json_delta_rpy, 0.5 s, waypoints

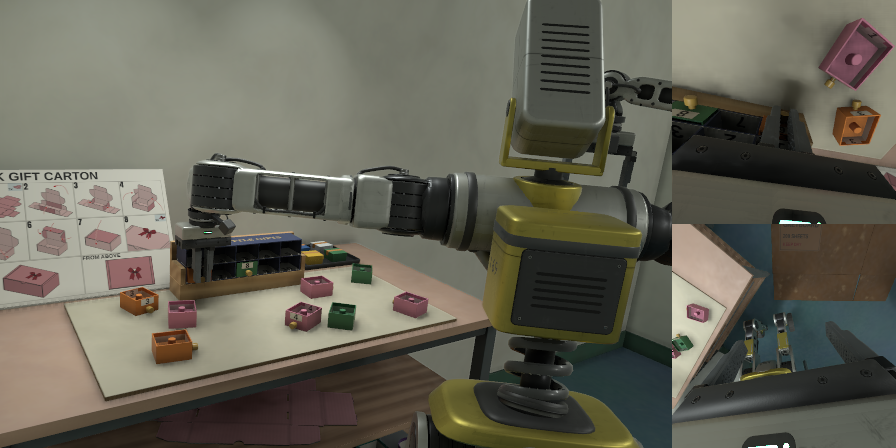R 352 -197 342, 0 0 -100, 0 -100 0, 110. L 297 624 70, -1 0 -100, -62 79 1, 12. Base. Camera -832 280 490, 97 5 -23, 7 -99 9

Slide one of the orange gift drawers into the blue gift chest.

{"right": {"position": {"x": 0.6, "y": 0.5, "z": 0.0}, "rotation": {"roll": 0.0, "pitch": 0.1, "yaw": 0.0}}, "left": {"position": {"x": 2.9, "y": 2.3, "z": -0.1}, "rotation": {"roll": 0.2, "pitch": -0.4, "yaw": -0.2}, "grip": 0.22}}
